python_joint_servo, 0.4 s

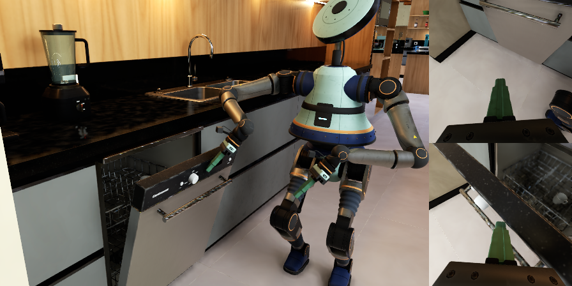R joints 77 42 -98 93 -143 83 108, 562 -314 755, 47 -47 -75, -71 -70 -1, 0. L joints 28 34 -58 109 -146 52 10, 437 25 686, 43 -53 -73, -77 -64 0, 0. Torso joints 238. Camera 1644 483 1288, -78 -55 -30, -58 81 1
right.servo_j([1.341, 0.728, -1.714, 1.619, -2.487, 1.455, 1.880])
right.gripper.move(0.000)
left.servo_j([0.486, 0.588, -1.013, 1.907, -2.540, 0.914, 0.174])
left.gripper.move(0.000)
torso.move(0.238)

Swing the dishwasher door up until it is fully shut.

right.servo_j([1.378, 0.944, -1.675, 1.594, -2.454, 1.359, 1.718])
right.gripper.move(0.001)
left.servo_j([0.487, 0.587, -1.013, 1.906, -2.541, 0.915, 0.174])
